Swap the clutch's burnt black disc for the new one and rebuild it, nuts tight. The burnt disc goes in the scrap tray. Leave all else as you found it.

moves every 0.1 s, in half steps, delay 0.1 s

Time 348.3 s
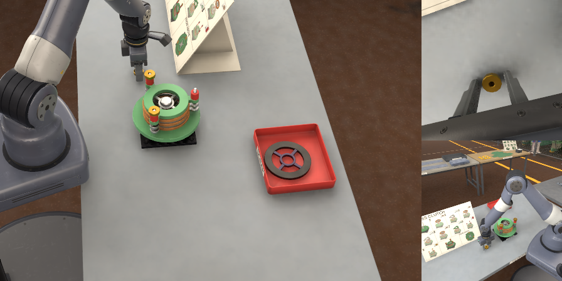C550 R461871616500600500515500401042e442738581

R500498498500500500460
R500498498500500500460
R500498498500500500462
hold
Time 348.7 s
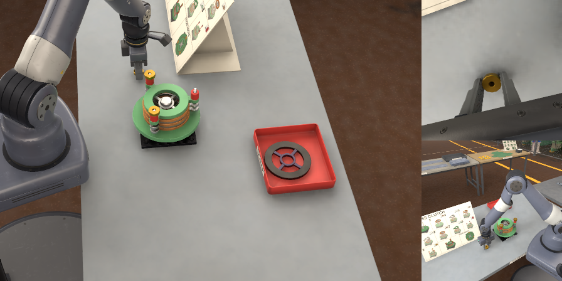C550 R461871616500600500515500401029e442738581

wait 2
R500496498
R500484498
R500472496
R500466496
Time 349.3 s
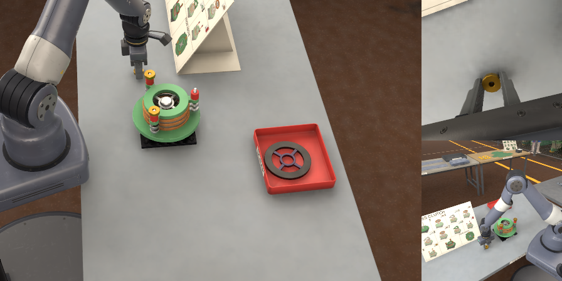C550 R461869617500600500515500401028e441736580

R500468498
R500480498
hold
hold
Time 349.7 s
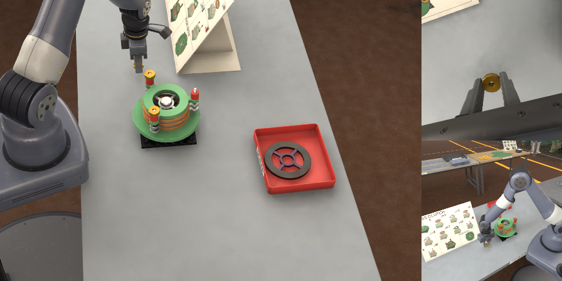C550 R461864616500600500515500401028e439733577

hold
R500486498500498500500
R502470496500494500500
R505448490500484500500
R513428481500476500500
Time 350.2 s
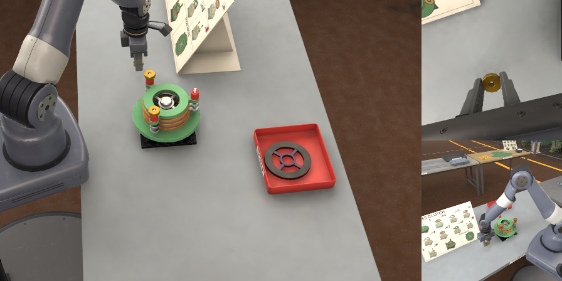C550 R461859616500600500519500402028e438729574

R526416469500468500500
R536418456500462500500
R545424446498456500500
R555430435498450500500
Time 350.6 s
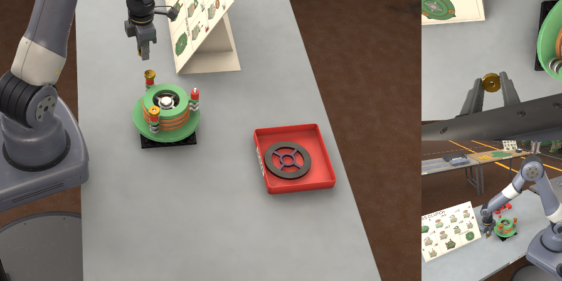C550 R468842609500600501544501410028e436719560

R562444429498450500500
R566452424498448500500
R566458424498448500500
R568464420498448498500
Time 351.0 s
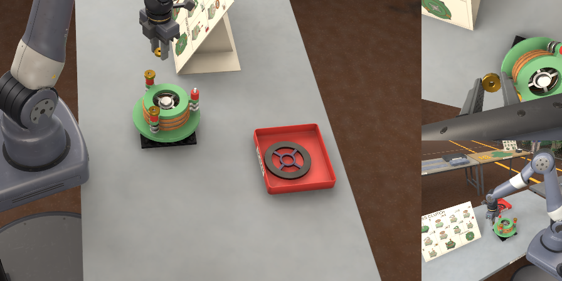C550 R481830593500600500575501434028e437715548

R570474420498452498500
R570484420500456500500
R558502431500464500500
R545520448498472498500
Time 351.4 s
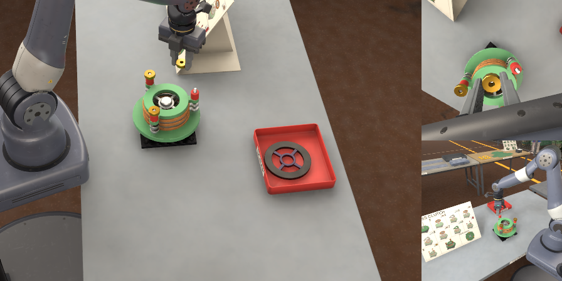C550 R496825576499600501593501464028e441714541

R530532466498480498500
R517534481500488500500
R506526492500492500500
R500514498
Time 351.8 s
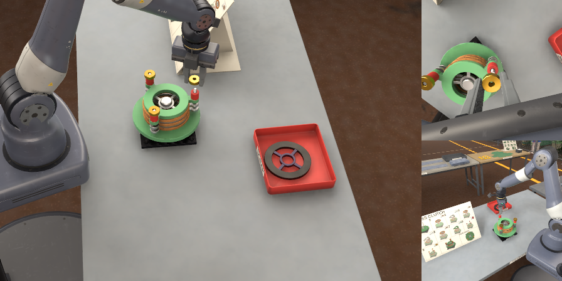C550 R502832570500600500597500477028e447717541

R498506500
hold
hold
R500502498500498500500
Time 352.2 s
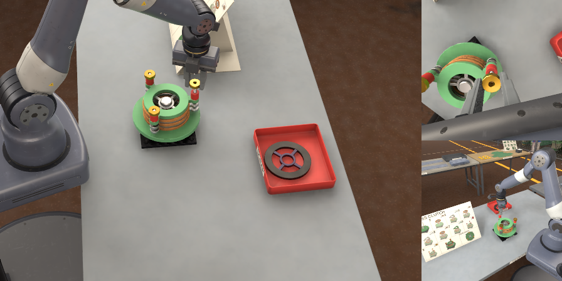C550 R502833570500600500597500478028e447717541

R500508498
R500510500
R500510500
R500510498
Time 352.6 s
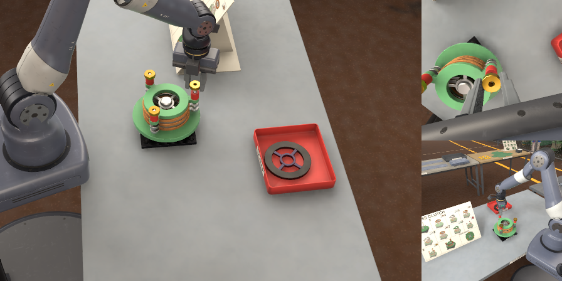C550 R502835570500600500598500479028e448718542

R498508498
R498508498
R498508498500508500500
R498504498500546500500
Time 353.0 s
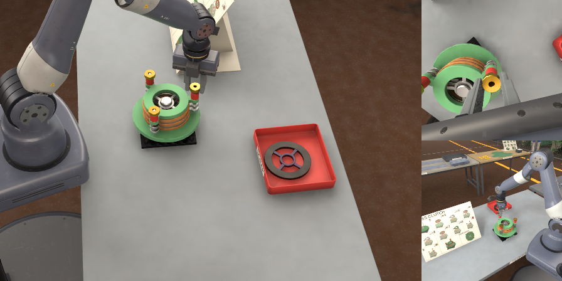C550 R502837571500600500597500476029e449719543

R498500496500588500500
R498500496500606500500
R498500496502608500500
R498500496502612500500
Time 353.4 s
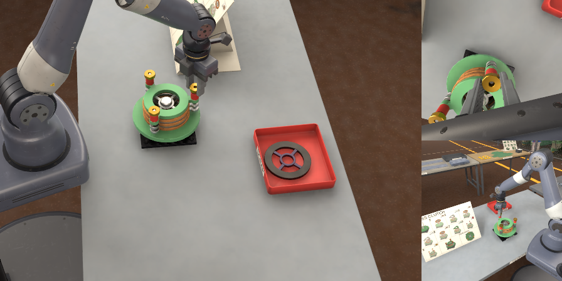C550 R502837571500600500557500418028e450719543

R498500496500610500500
R498500496500608500500
R498500496502612500500
R498500496502612500500
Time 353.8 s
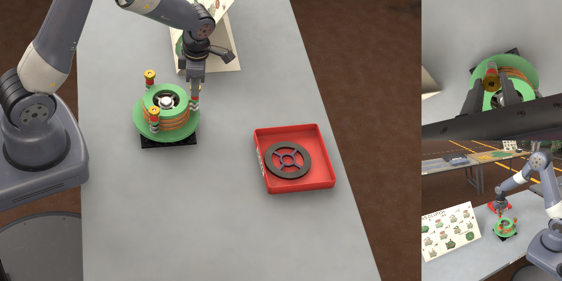C550 R502837571500600500476500403028e450719543

R498500496502610500500
R498500496502610500500
R498500496502610500500
R498500496502610500500
